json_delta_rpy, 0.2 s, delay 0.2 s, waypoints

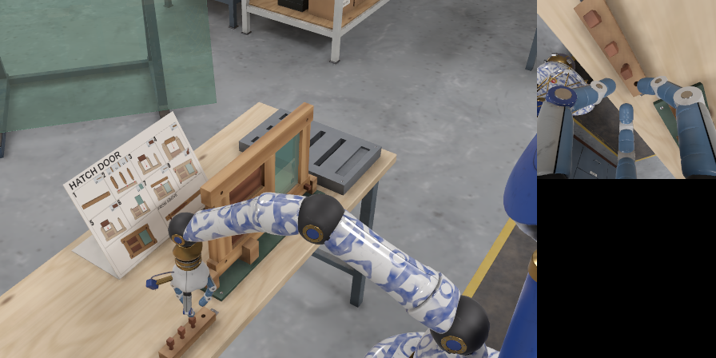R 647 116 66, 2 -1 -100, 47 -88 1, 30, tips 0 -23 146, 20 11 147, -20 11 147. Base. Camera -73 875 1286, 43 -65 -63, -84 -55 0

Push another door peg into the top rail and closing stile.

{"arm": {"position": {"x": 3.2, "y": 3.3, "z": -1.5}, "rotation": {"roll": 0.2, "pitch": 0.4, "yaw": 0.0}, "index": {"index_x": 0.0, "index_y": 0.0, "index_z": -0.1}, "middle": {"middle_x": -0.1, "middle_y": 0.0, "middle_z": 0.0}}, "base": {"forward": -0.3, "left": 0.0, "turn_left": 0.0}}
